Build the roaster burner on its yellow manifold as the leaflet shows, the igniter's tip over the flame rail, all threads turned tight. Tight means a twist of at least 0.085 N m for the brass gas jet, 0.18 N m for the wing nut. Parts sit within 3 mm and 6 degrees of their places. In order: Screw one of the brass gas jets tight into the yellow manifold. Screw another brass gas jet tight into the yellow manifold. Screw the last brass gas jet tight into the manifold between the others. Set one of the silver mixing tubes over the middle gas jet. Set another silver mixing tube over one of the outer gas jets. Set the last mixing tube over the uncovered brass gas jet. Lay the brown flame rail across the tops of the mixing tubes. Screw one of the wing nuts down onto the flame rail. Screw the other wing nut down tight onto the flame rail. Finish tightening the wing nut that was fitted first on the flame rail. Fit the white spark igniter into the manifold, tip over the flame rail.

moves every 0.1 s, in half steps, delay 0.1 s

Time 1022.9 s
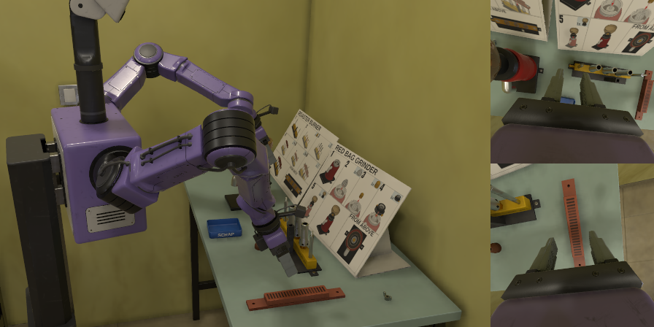C521 R531680521541591510524500403062e496571458 L523642631546588512525500403034e421566650

R501516498 L458440612501478503500
L461446600501480503500
R498500499500500500500 L466452586502482501500
L474462567502486501500
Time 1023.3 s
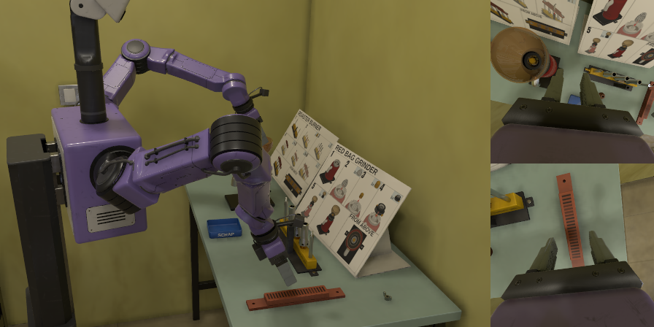C521 R531684521542590510523500403062e497573459 L516632649544588517537500407034e411565654

L482472551500490500500
L491484530
L497492515
hold
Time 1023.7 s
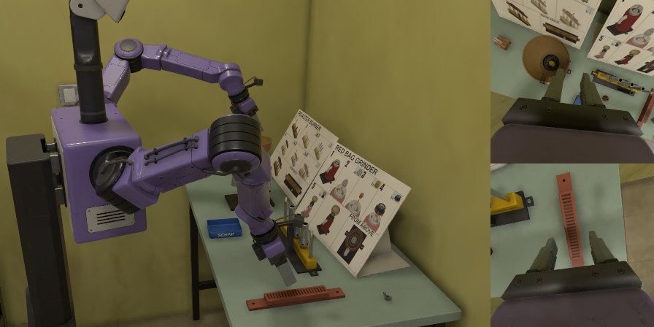C521 R531684521541591510523500403062e497573459 L513627657543588519542500409034e408565655

hold
hold
hold
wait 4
R505514503
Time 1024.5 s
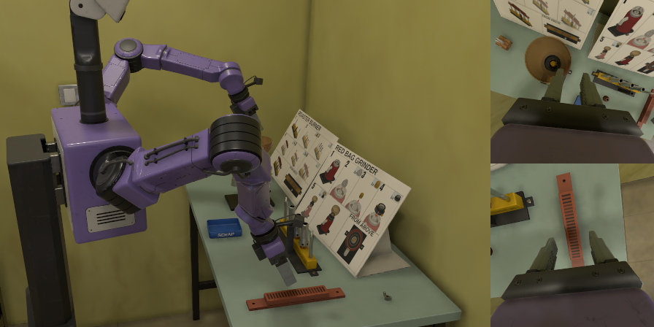C521 R531684521541591510523500403062e497573459 L513627657543588519542500409034e408564655

R511530505
R519546508
R524556507
R526558508
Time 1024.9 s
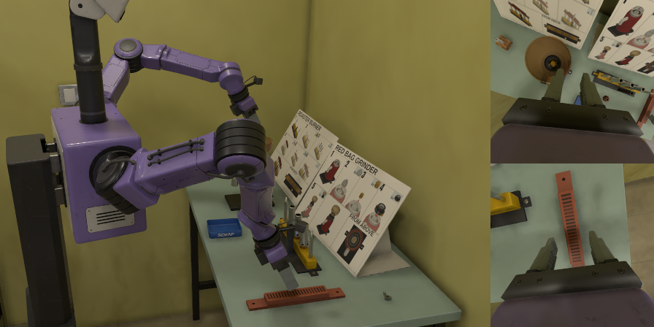C521 R533690522541591509523500403062e501577462 L513627657543588519542500409034e408564655

R524558507
R523550506 L498500499
R518542505
R514530505
